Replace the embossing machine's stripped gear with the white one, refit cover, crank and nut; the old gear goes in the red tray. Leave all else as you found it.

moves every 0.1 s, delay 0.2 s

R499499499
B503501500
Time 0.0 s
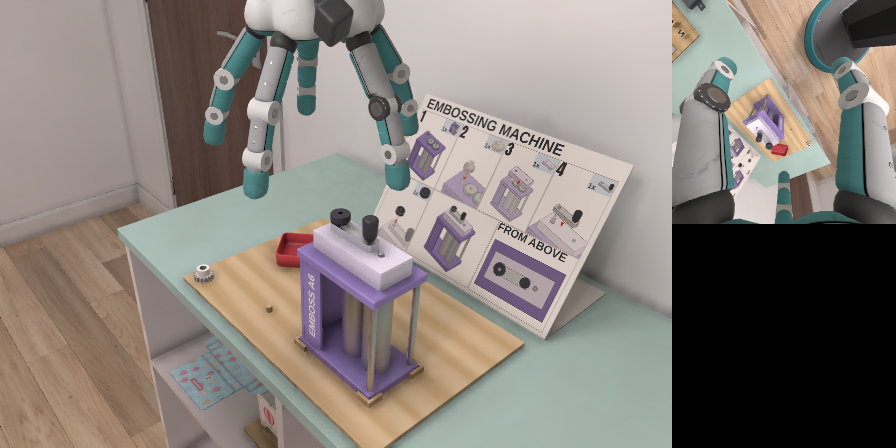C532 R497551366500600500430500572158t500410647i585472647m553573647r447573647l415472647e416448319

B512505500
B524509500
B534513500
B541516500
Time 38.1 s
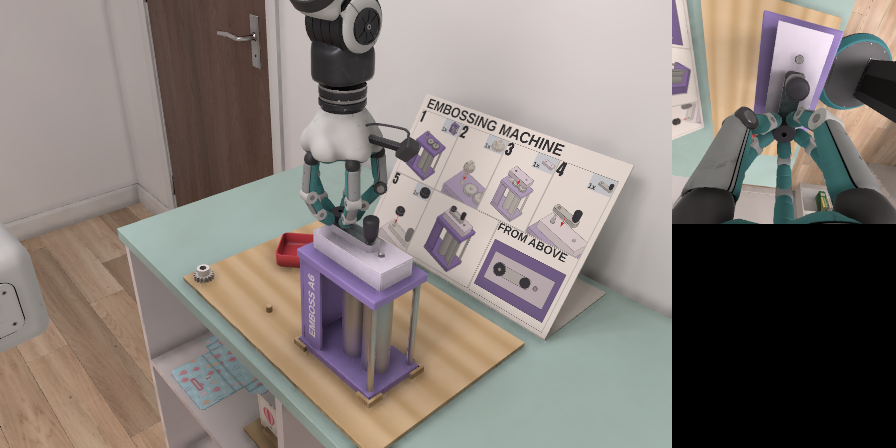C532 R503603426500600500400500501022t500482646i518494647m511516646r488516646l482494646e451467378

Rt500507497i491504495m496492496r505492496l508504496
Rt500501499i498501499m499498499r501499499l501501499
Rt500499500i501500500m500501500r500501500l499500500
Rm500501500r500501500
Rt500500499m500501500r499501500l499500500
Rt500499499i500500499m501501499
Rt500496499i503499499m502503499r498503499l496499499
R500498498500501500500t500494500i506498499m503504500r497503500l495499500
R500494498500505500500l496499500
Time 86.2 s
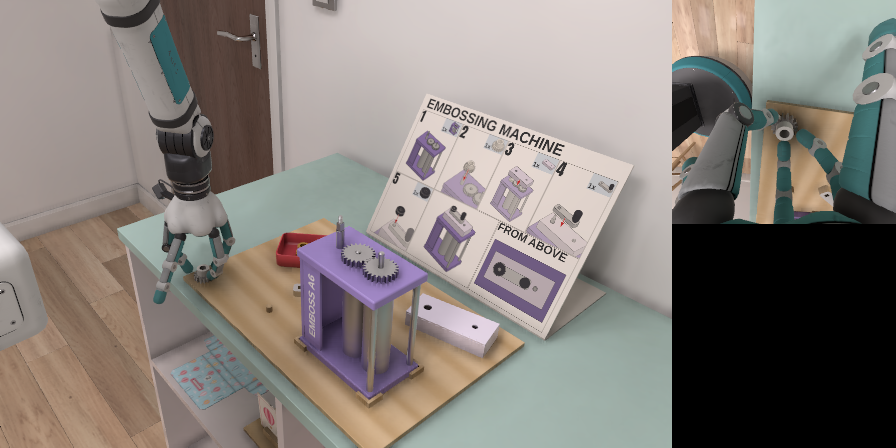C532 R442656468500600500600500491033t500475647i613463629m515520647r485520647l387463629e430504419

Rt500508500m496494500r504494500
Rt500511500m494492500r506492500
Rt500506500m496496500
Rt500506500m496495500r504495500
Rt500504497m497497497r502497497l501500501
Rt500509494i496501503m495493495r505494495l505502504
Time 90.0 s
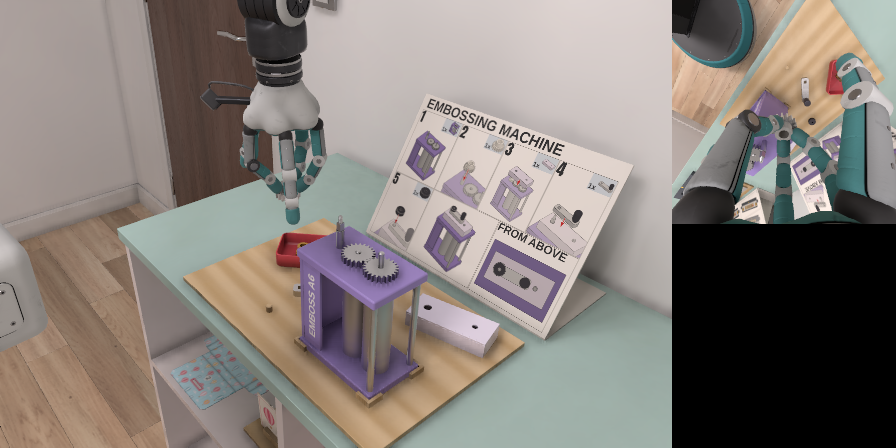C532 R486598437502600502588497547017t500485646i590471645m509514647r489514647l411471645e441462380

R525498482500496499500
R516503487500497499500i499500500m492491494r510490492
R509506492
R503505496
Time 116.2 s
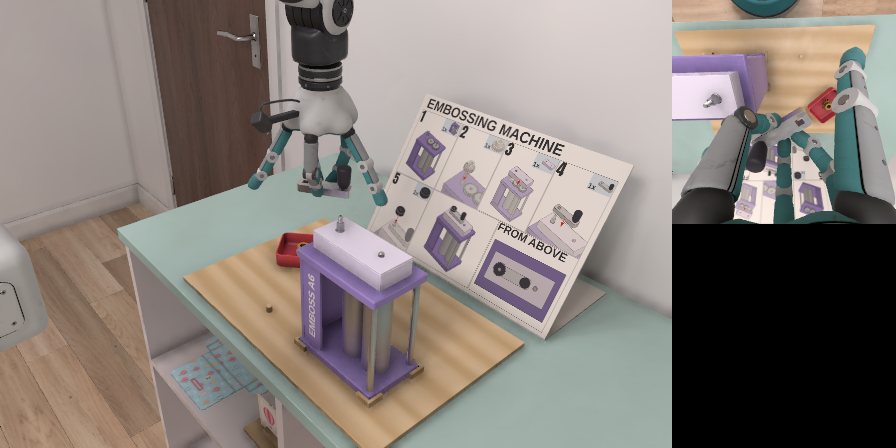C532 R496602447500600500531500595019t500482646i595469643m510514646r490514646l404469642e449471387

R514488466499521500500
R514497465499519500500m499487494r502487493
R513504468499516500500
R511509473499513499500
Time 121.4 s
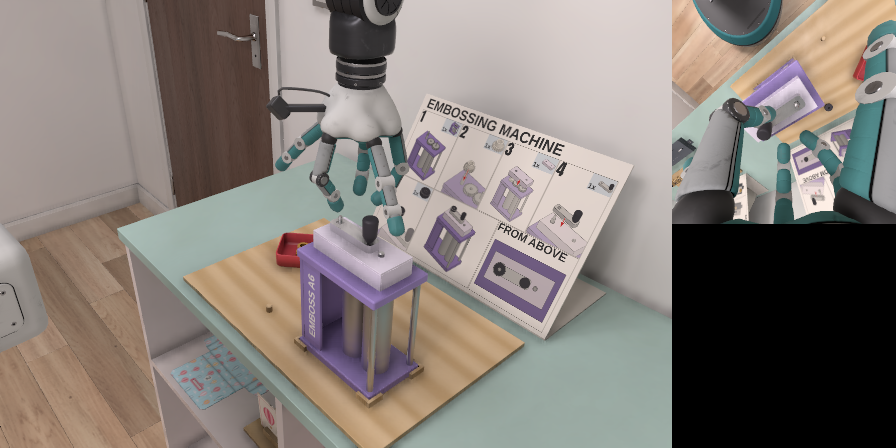C532 R507595422498600497577504564042t500471646i612464630m517523646r483523646l388463629e451464374

Rt500497502i499500501m502503502r498503502l501500501
Rt500483505i493502506m510514505r490514505l507502506
Rt500463505i483505512m523532505r477532505l517506512
Rt500451500i477508515m531542500r470542500l523508515
Rt500456495i479507512m527537495r473537495l520507511
Ri487504507
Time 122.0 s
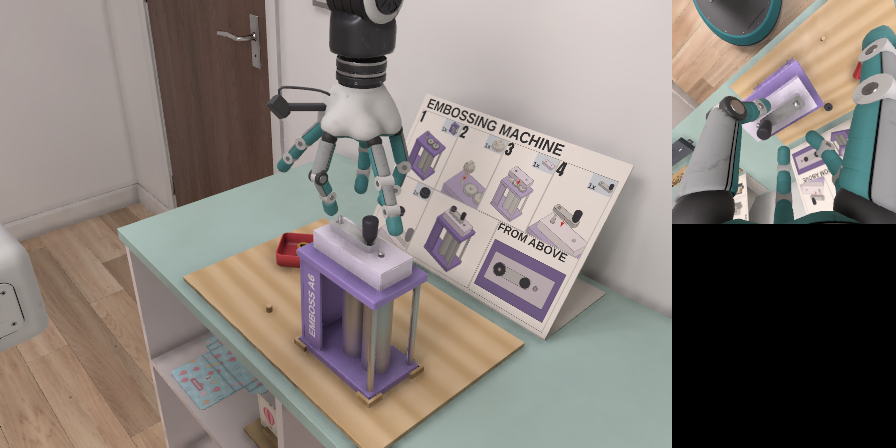C532 R507595422498600497577504564074t500454651i606465635m526536651r474536651l394465635e451464374

Rm507510496r493510496l506502503
hold
hold
hold
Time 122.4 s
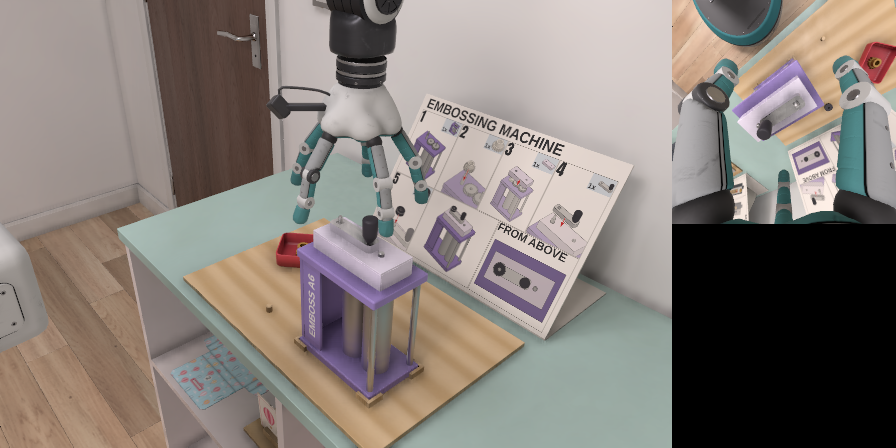C532 R507595422498600497577504564158t500411647i586472646m552572647r448572647l413472646e451464374

R500495499500498500500t500509500i497501500m498497500r502497500l504501500
R500490500500496500500t500512500i493502500m496494500r504495500l507502500
R502484505501492500500t500512500i491503500m494492500r506492500l509503500
R504481510501488500500t500509500i490503500m494492500r506492500l510503500
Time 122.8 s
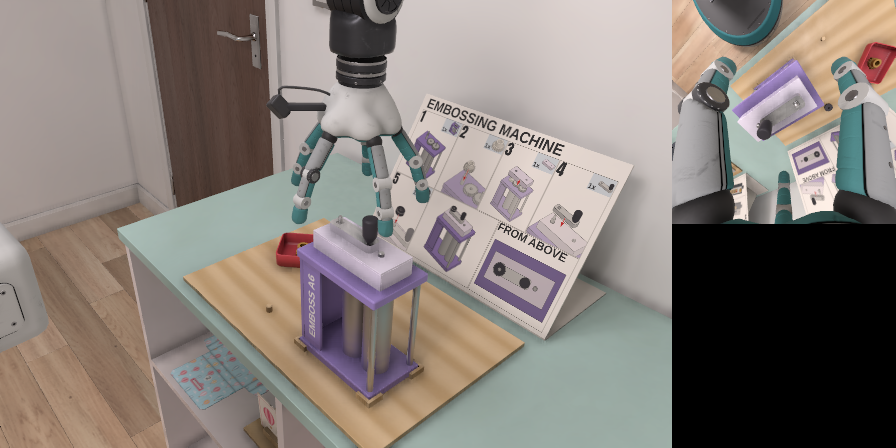C532 R507594422498600497576504565158t500412647i585472647m552572647r448572647l415473647e451464374

R508482517500484501500t500506500i490503500m494492500r506492500l510503500
R512485524500480501500t500504500i490504500m494492500r506492500l510503500
R514492530501476500500t500504500i490504500m493491500r506491500l510503500
R514499532502472500500t500505500i490504500m493491500r506491500l510503500
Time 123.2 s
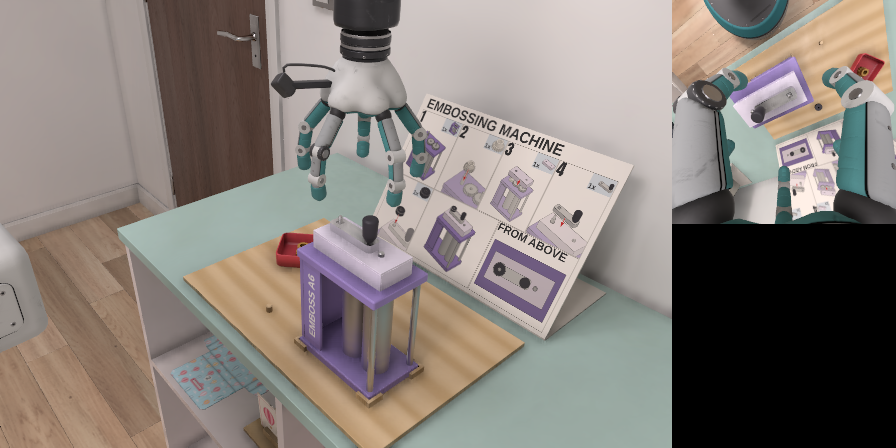C532 R509587426498600497564504577135t500426647i573476647m545562647r455562647l427476647e449463374

R513508531501470500500t500506500i490503500m494491500r506491500l510504500
R513515529501468500500t500507500i489503500m494491500r506491500l510504500
R511520526501467501500t500508500i489503500m493491500r507491500l511504500
R510524522502467501500t500508500i489503500m493491500r507491500l511503500
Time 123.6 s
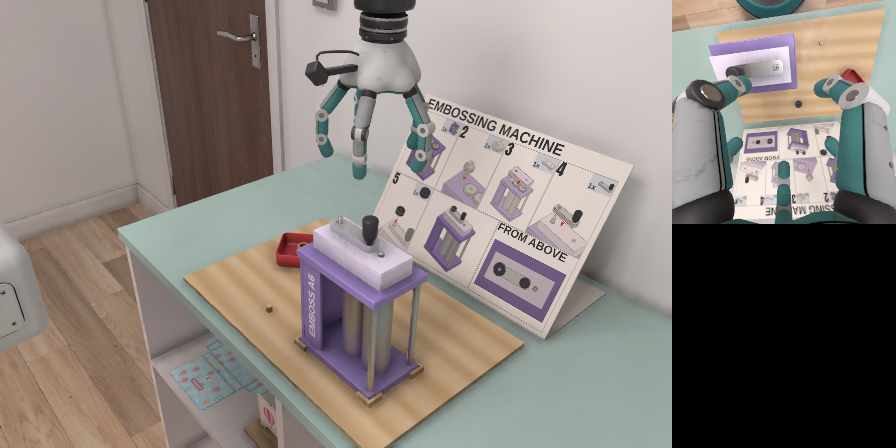C532 R515587440498600497529503596115t500432647i561481647m537551647r462552647l439480647e454470381

R509527519502467500500t500508500i489504500m493491500r507491500l511503500
R507528516502466500500t500508500i489504500m493490500r507491500l511503500
R506530514502466500500t500509500i489504500m493490500r507490500l511504500
R506531512502466499500t500510500i489504500m493490500r507490500l512504500
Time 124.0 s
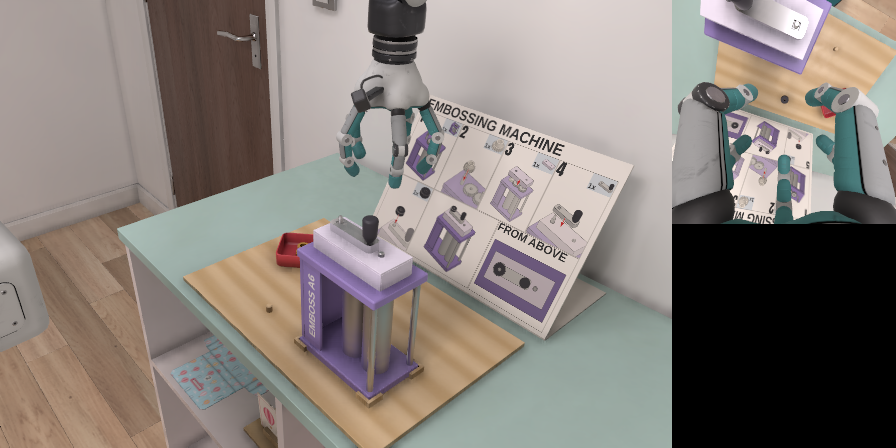C532 R520597451498600498481502598091t500441647i548484647m530541647r470541647l451484647e459482389

R505533510501466499500t500511500i488504500m493490500r507490500l512504500
R503533508501466500500t500511500i489503500m496495500l511503500
R503535506501467500500t500511500i494502500m496495500r504495500l506502500
R503535505501468500500t500511499i496501499m497496499r503496499l504501499
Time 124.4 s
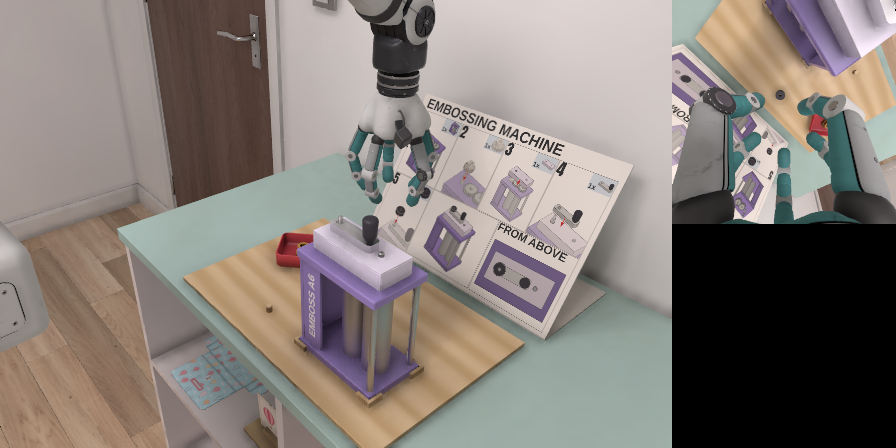C532 R522611457499600499435500576065t500453647i536489647m522530647r478530647l465489647e463493395

R502537504501469499500t500508500
R502537503502470499500t500504498i493502497m496494497r505493497l507503497
R501538502501472500500t500501500i499500500m500499500r500499500l501500500
R501536501501476500500t500503501
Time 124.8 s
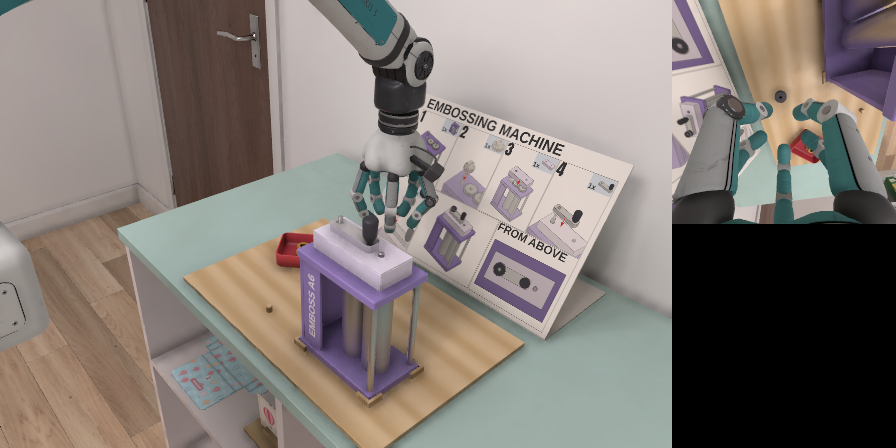C532 R524626460499600499407500538047t500466646i529491647m518524647r482525647l471490647e467505399

R501532500501481499500t500503499i497501499m498498499r502498499l503501499
R501525499501486499500t500510496i487504494m492489494r508490494l513504494
R500518499501492500500t500501500i501500501m501501501r499501501l498500501
R499512498500496500500r497504502
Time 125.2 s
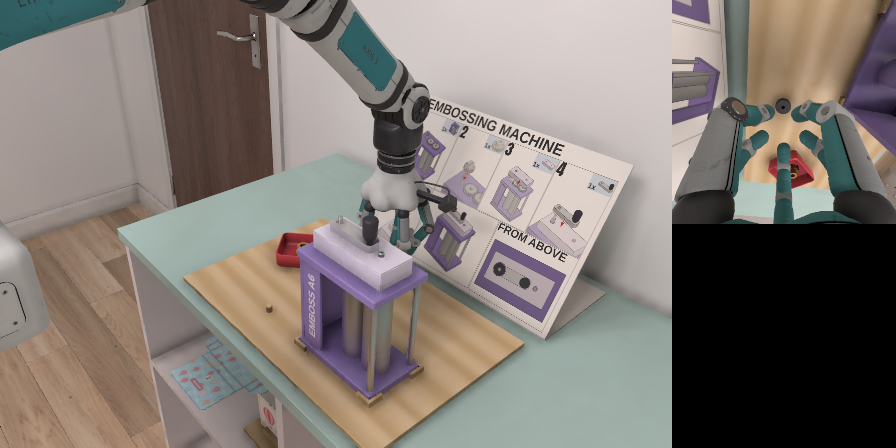C532 R524642461499600500400499503042t500469647i527491646m517523646r483522646l474491646e469517402

R500507498
R500503499i504499501
R500501499
Rm500501500
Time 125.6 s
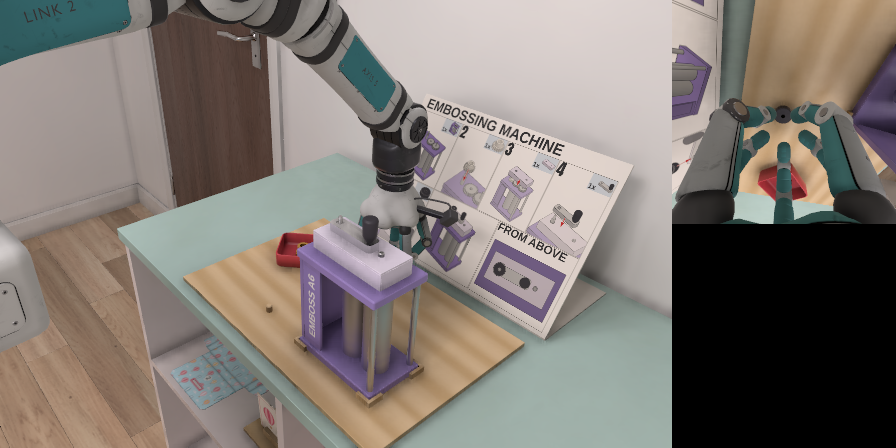C532 R524648461500600499400500494041t500471646i526492647m517522646r484522646l473492647e469522402

hold
hold
R500503498
R500508498
R500514498
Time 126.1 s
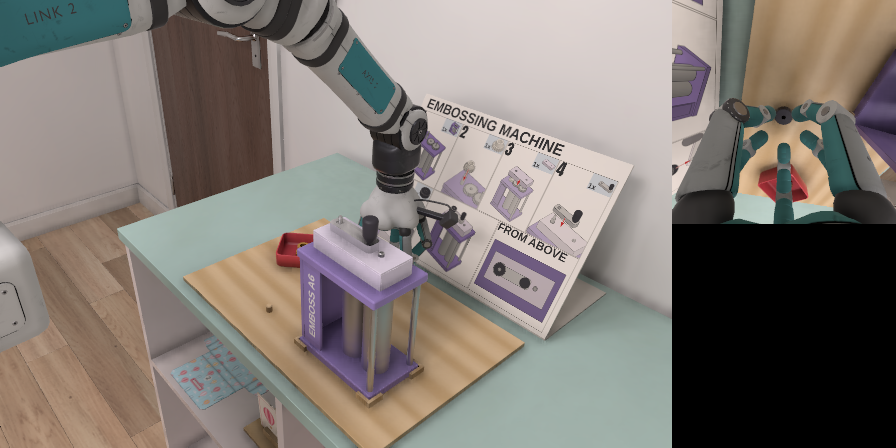C532 R524649461500600500400500494043t500470647i528491647m517524647r483523646l472491647e469523402

R501518499
R501517499
R500512499
R500506499
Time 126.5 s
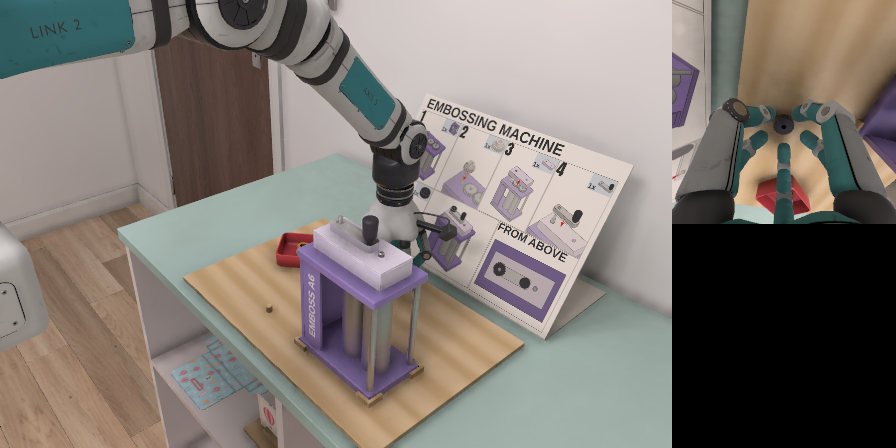C532 R525656461500600499400500494043t500470647i528491647m517524647r483523646l472491647e470528403

R500503498
R500500499
hold
hold
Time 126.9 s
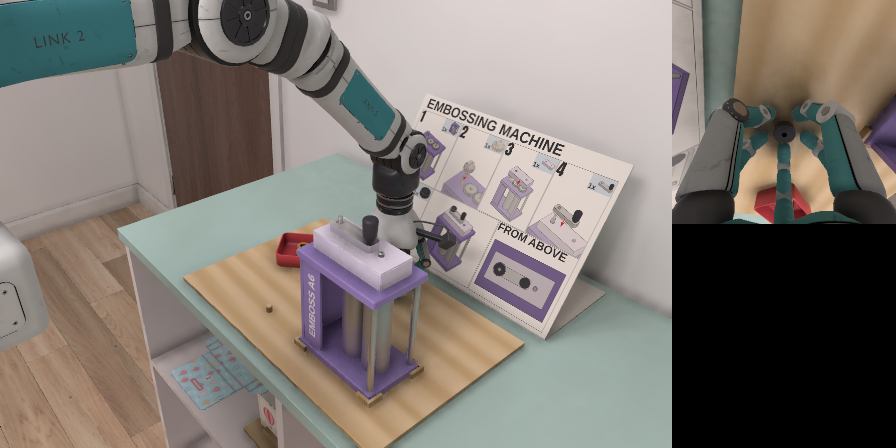C532 R525659461500600499400500494043t500470647i528491647m517524647r483523646l472491647e470532403

hold
Rt500503500i497501500m498497500r502498500l504501500
Rt500507500i493502500m496494500r504495500l507502500
Rt500510500i490503500m494491500r506492500l510503500
Rt500511500i490503500m494491500r506491500l506502500
Rt500505500i495502500m496495500r503496500l506502500
Rt500501499m498498499l503501499
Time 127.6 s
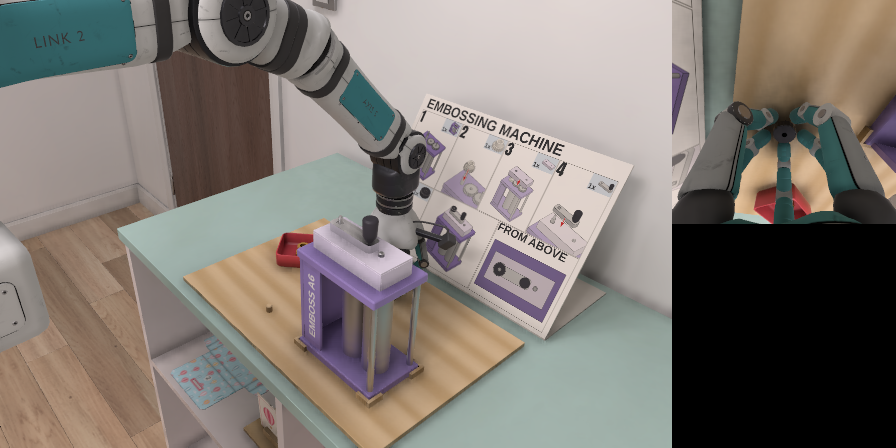C532 R525659461500600500400500494032t500476647i522493647m514519647r486519647l477493647e470532403

Rt500504497i494502496m495494495r504494496l508502496
Rt500509495i488504493m492489492r508490493l513504492
Rt500511495i484505491m490486491r510487491l516505491
Rt500511495i485505492
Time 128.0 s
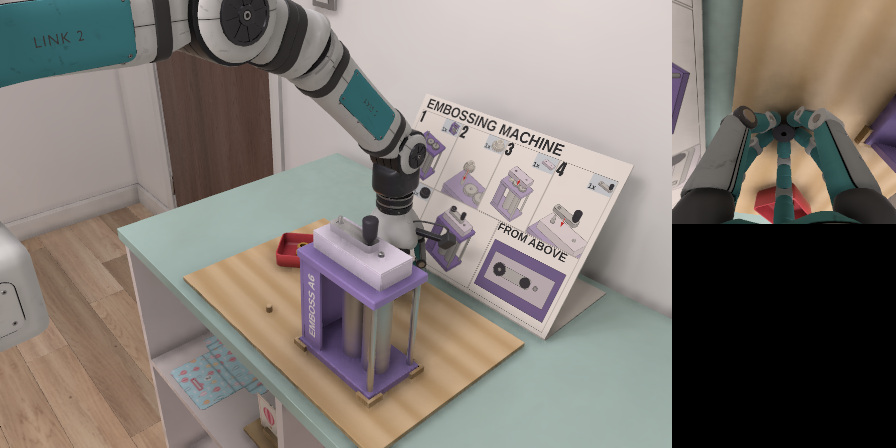C532 R525659461500600500400500494024t500480647i519494647m512516647r488516647l480494647e470532403

R500497498r509488492
R500493498i486505492
R500488499
R500484499
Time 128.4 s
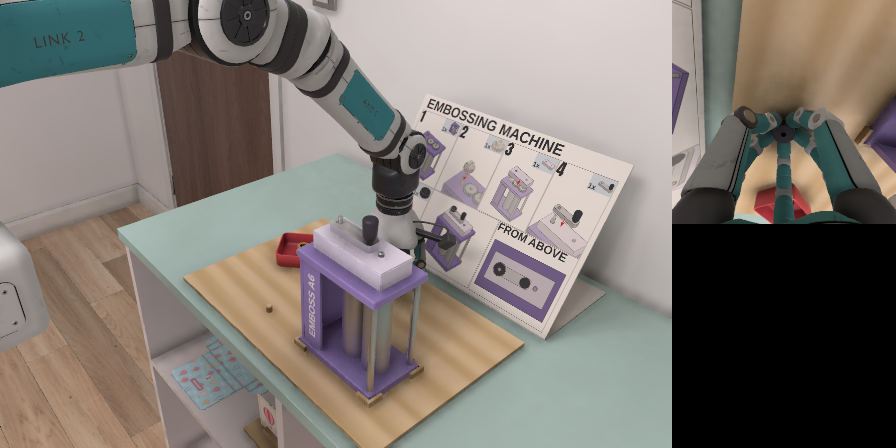C532 R525658461500600499400500494022t500481646i518494646m511515646r489515646l481494647e470532403

R499484498
R500487499
R500492499
R500496499
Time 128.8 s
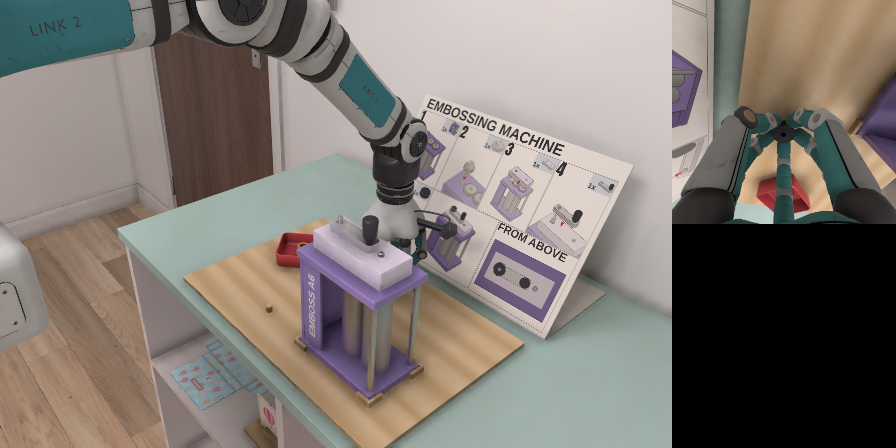C532 R525653461500600500400500494022t500481646i518494646m511515646r489515646l481494647e470527402

hold
hold
hold
R500493498
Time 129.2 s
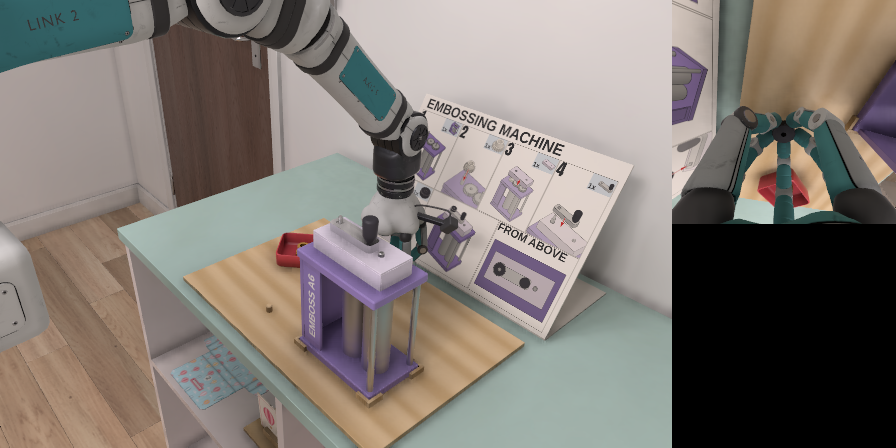C532 R525651461500600500400500494022t500481646i518494646m511515646r489515646l481494647e470525402

R499486498
R499476498
R499467497
R498457495
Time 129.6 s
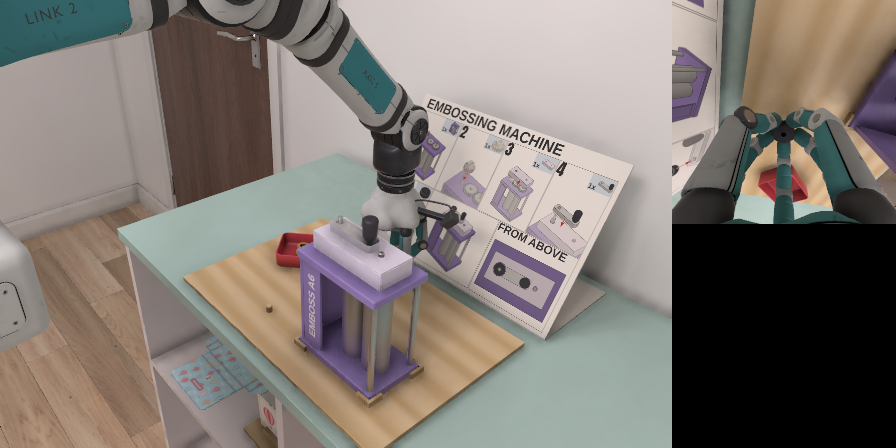C532 R525648460500600500400500494022t500481646i518494646m511515646r489515646l481494647e469523402

R495451492
R493448487
R491447483
R488448479
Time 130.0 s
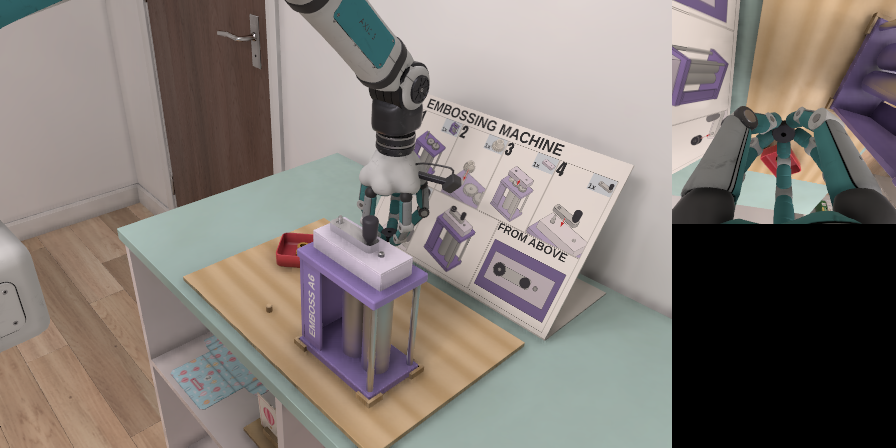C532 R523629458500600500400500494022t500481646i518494646m511515646r489515646l481494647e467508400

R484451475t500511494m490488492l516503492
R481456469
R479462465
R476470461
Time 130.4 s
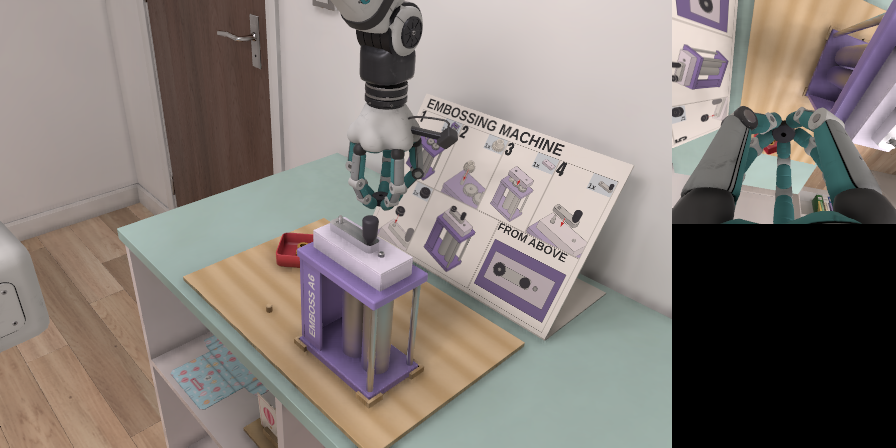C532 R517608449500600500400500494022t500481646i518494646m511515646r488515646l481494647e461486392

R475477460
R478487463
R482496469
R487504479
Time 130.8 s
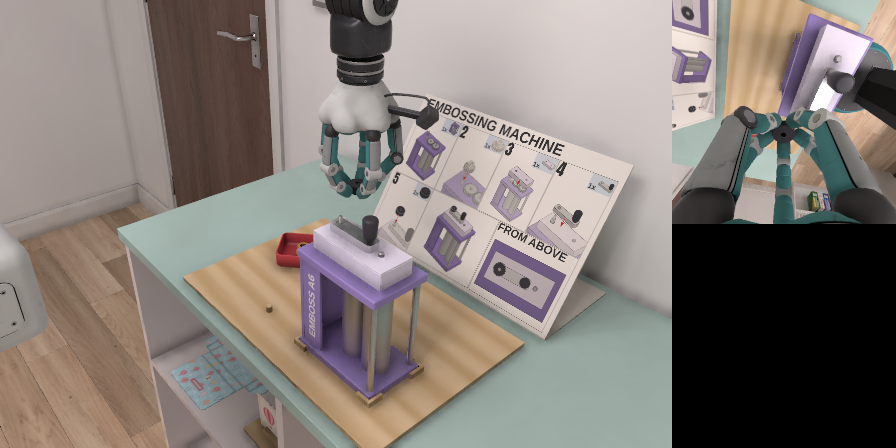C532 R507597434500600500400500494022t500481646i518494646m511516646r488515646l481494647e453469381

R493508487500500500500
R497508494
R499505497
hold
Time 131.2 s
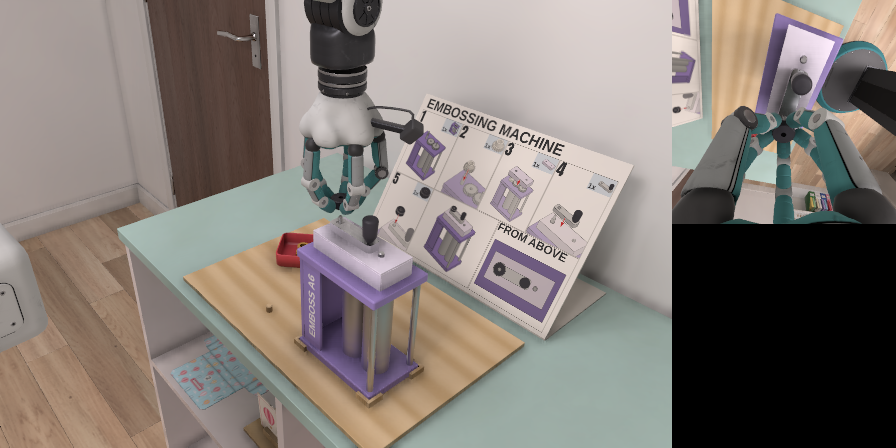C532 R503599426500600500400500495022t500481646i518494646m511516646r488515646l481494647e450464376

hold
hold
Ri486504492m492487492r510489492l515505492
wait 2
R500502499
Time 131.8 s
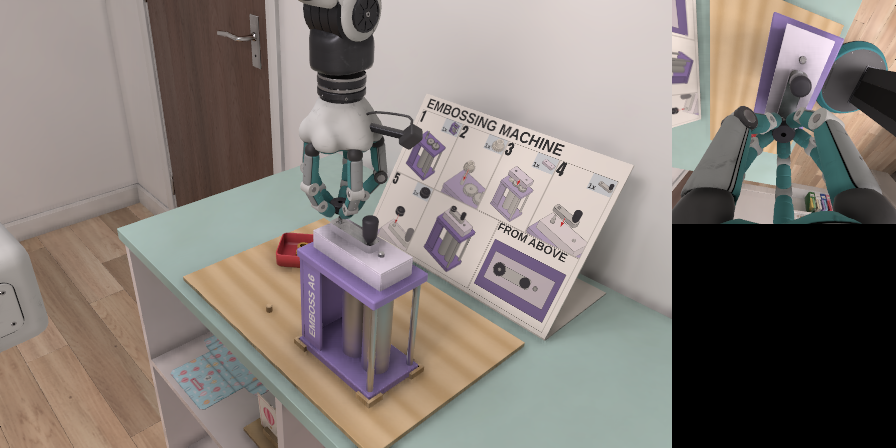C532 R503600426500600500400500494022t500481646i517494646m511515646r488515646l481494647e450465376

R500505499
R500506499
R500505499
R500504499i486505492m490488492l516503492
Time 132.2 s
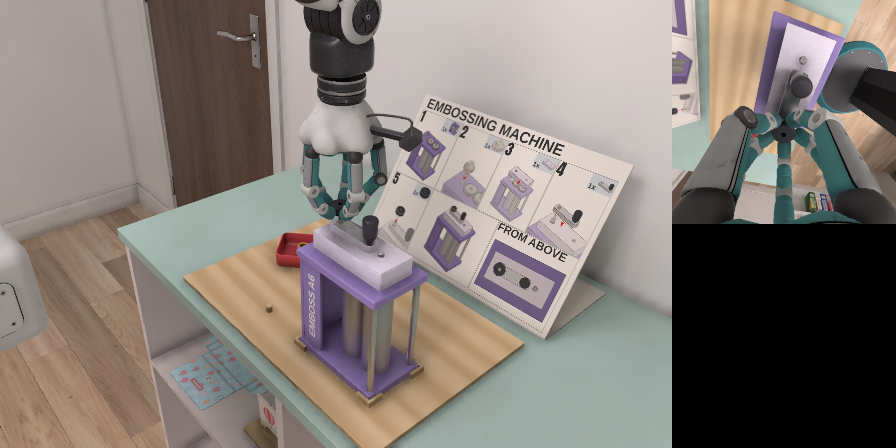C532 R503601426500600500400500494022t500481646i517494646m512515646r489516646l481495647e450465377

R500502499
hold
hold
R500499499501513500500
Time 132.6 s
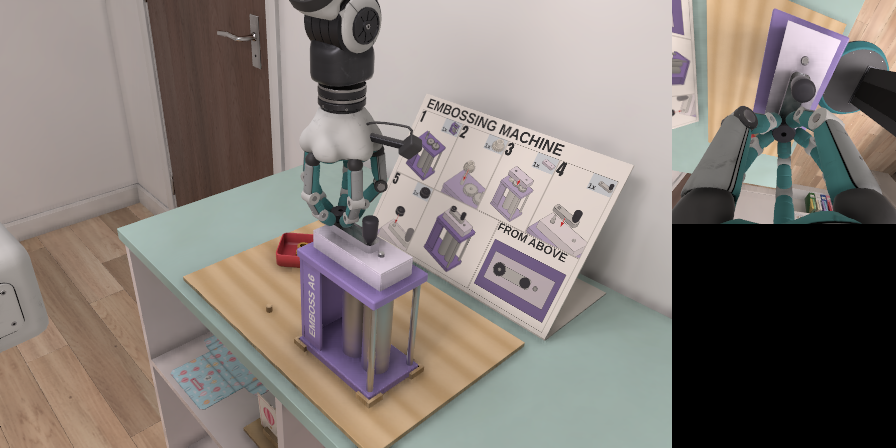C532 R503603426500600500400500494022t500481646i518494646m512515647r489516646l481494647e451466378

R500500499501527500500
R500499499500539500500
R500499499500547500500
R500500499500552500500
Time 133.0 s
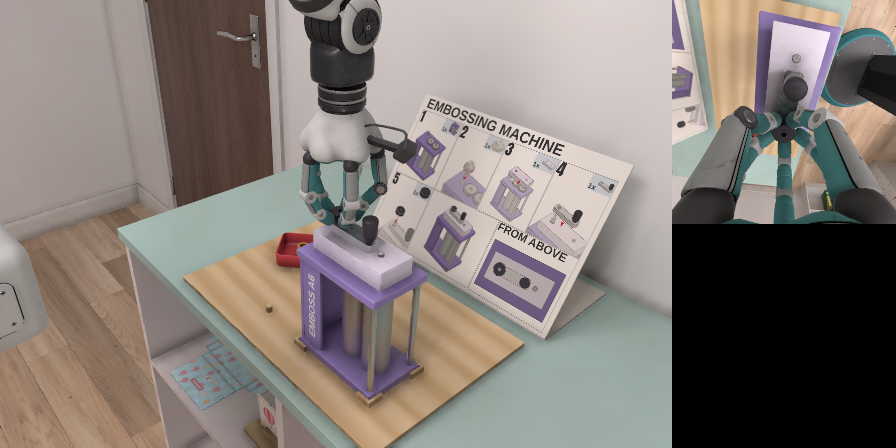C532 R503603426500600501401500513022t500481646i518494646m512515647r489516646l481494647e451466378

R500499499500553500500
R500499499500553500500i486506492m490488492r508487492
R500500499501552500500
R500500498501552500500
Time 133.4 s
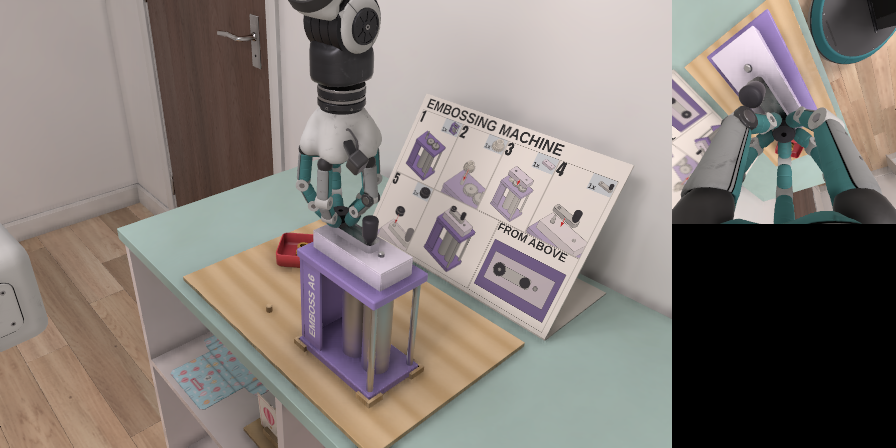C532 R503603426500600500435500576022t500481646i518494646m512515647r489516646l481494647e451466378

R500499498500553500500
R500500499500553500500
R500500499500553500500
R500499498500552500500
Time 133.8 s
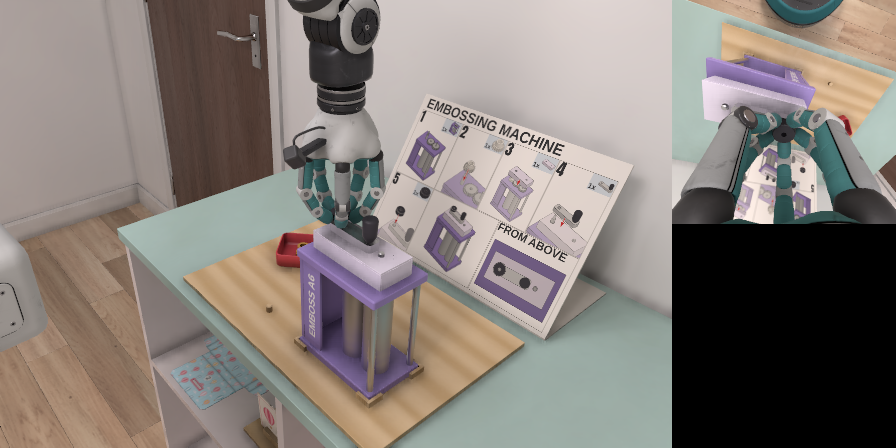C532 R503603426501600500506500600022t500481646i518494646m512515647r489516646l481494647e451466378

R500500498500552500500
R500500498501553500500
R500499498501553500500
R500500498500553500500
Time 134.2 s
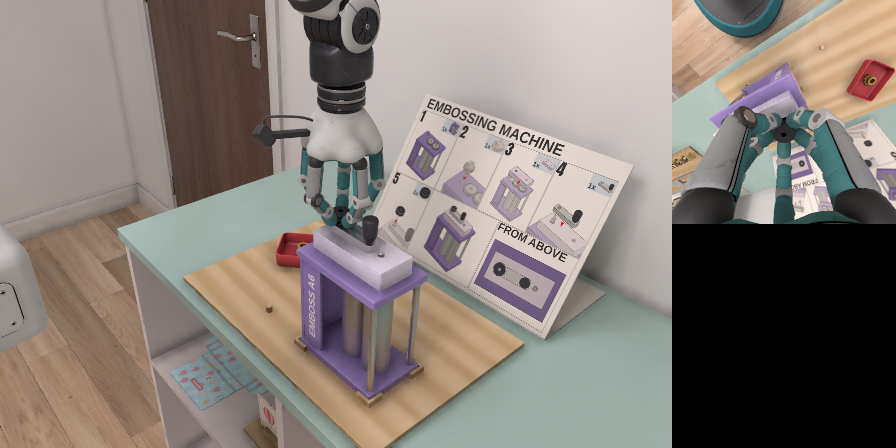C532 R503603426500600499574500567022t500481646i518494646m511515647r489515646l481494647e451467378

R500500498500552500500
R500500498500552500500
R500500498500553500500
R500500498500553500500
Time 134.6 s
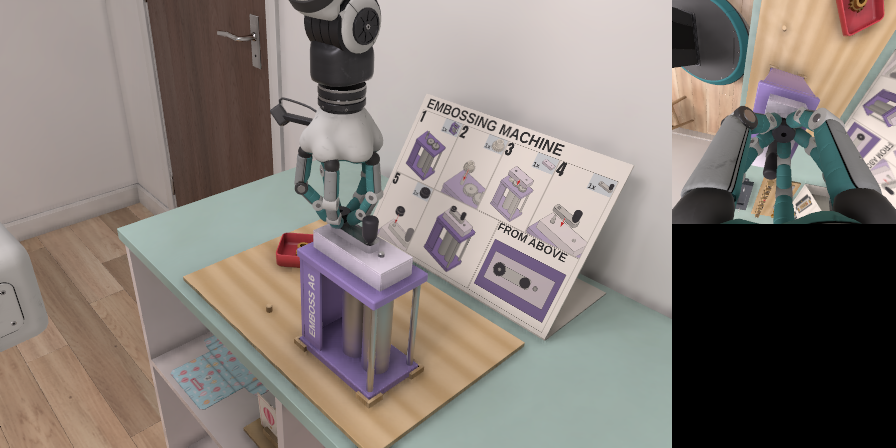C532 R503603426500600499600500496022t500481646i518494646m511515647r489515646l481494647e451467378

R500500498501554500500
R500500498501555500500
R500500498500555500500
R499500498500555500500
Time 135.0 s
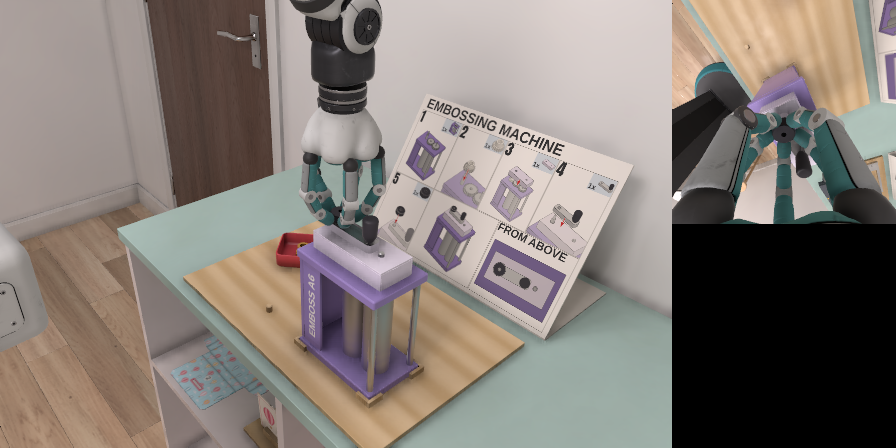C532 R503603426500600500568500427022t500481646i518494646m511515647r489515646l481494647e452467378

R499500498500554500500
R500500498500552500500
R500500498500544500500
R499500499500535500500
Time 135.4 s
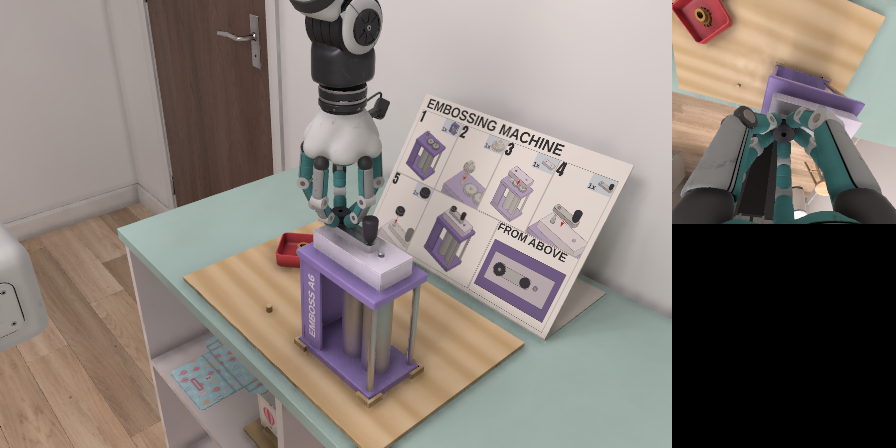C532 R503603426500600500495500400022t500481646i518494646m511515647r489515646l481494647e452467378

R499500499500521500500
Ri486506492l516502492
hold
hold
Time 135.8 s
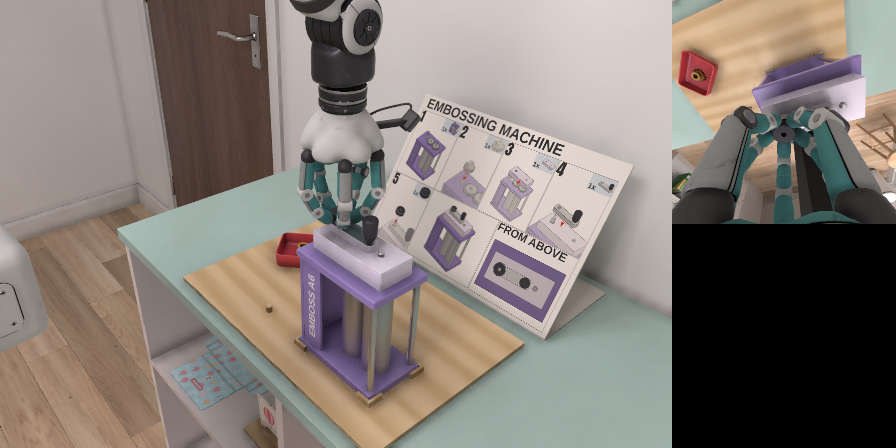C532 R503603426500600500446500416022t500481646i518494646m511515647r489515646l481494647e452467378

Rt500506497i492504496m495493496r505493496l509502496
Rt500501500i499500500m499499500r501499500l501501500
Rt500499500i501500500m500501500r500501500l499500500
Rm500501500r500501500
Rt500499499i500500499m500501499r499501499l499500499
Ri501500500m501501500
Rt500496500i504499500m503504500r497504500l496498500
R500498498500498500500t500494500i506498500m503505500l495498500
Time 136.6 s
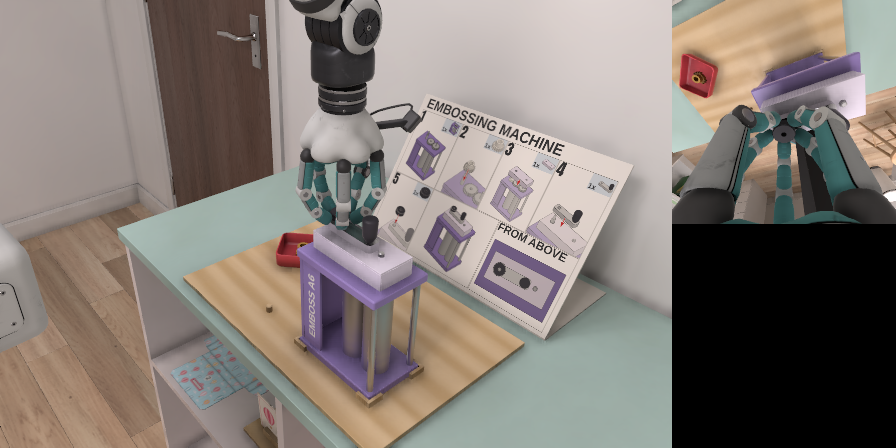C532 R503604426500600500445500416026t500479646i520493647m513517647r488517646l480493647e452467378

R500493499500495500500m502503499
R500488499500489500500t500498500i503499500m501501500
R500490499500477500500l499500500
R500496499500464500500
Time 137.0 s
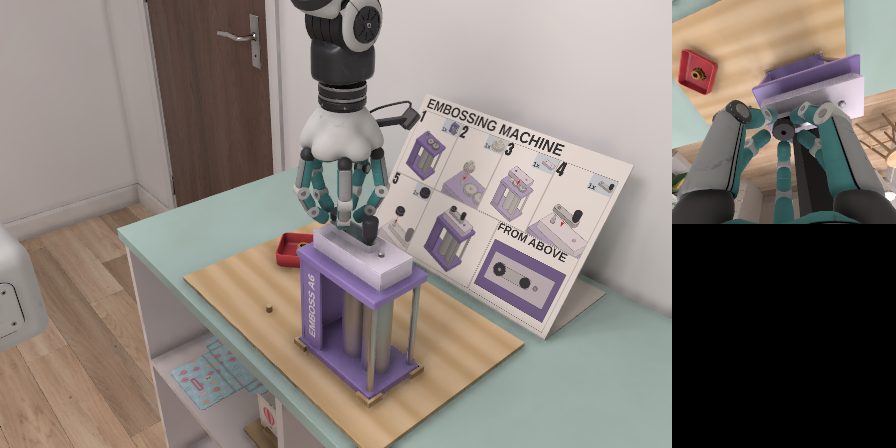C532 R503602426500600500450500413036t500473646i525492647m515521646r485520646l475492647e451466378

R500499499500454500500
R500500499500449500500
R500499498500447500500
R500499498500447500500
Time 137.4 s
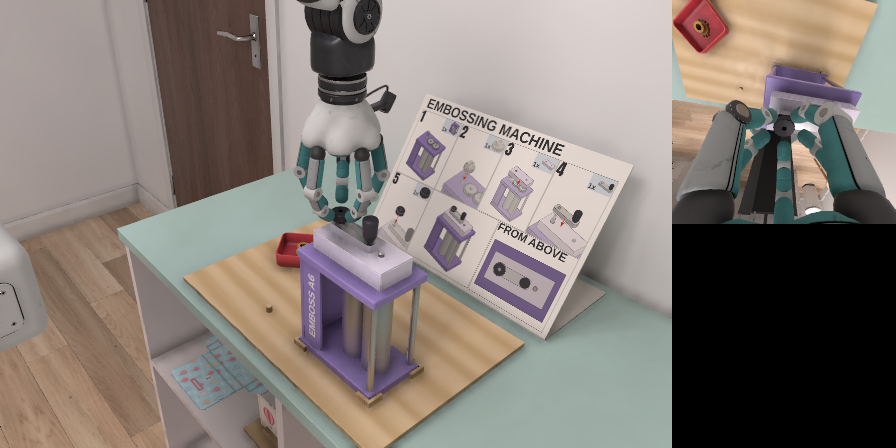C532 R503600426500600499503499400036t500474646i525492647m516521647r485521646l475492647e450465377

R500499498500447500500
R500499499500446501500
R500499499500446501500
R500499499500447500500
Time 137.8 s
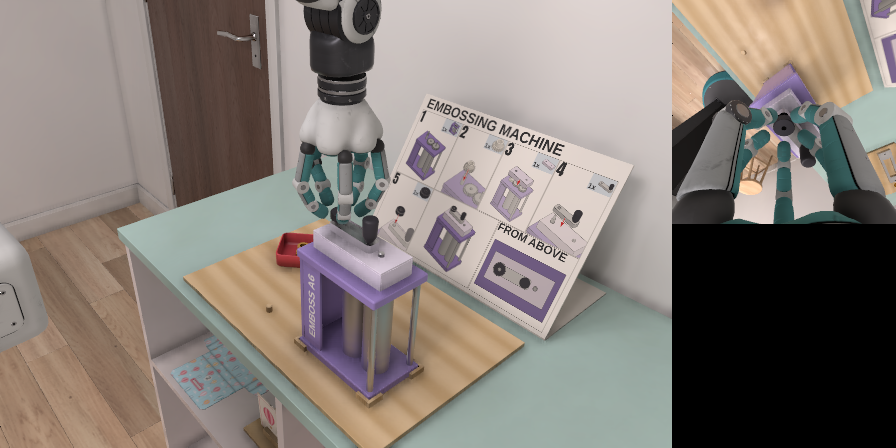C532 R503601426500600499573499432036t500474646i525492647m516521647r485521646l475492647e450465377

R499499498500447500500
R499499498500446500500
R500500499500446500500
R500500499500446500500
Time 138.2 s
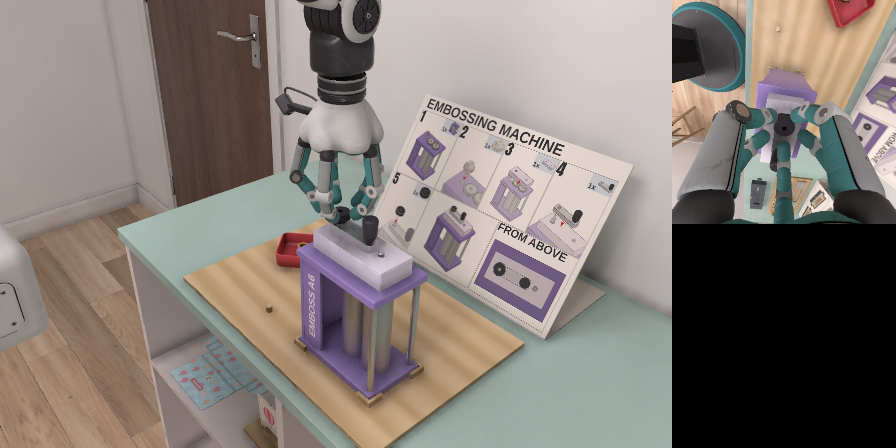C532 R503600426500600499600500503036t500474646i525492647m516521647r485521646l475492647e450465377

R500499499500447500500
R500499498500447500500
R500499498500446500500
R500499499500446500500
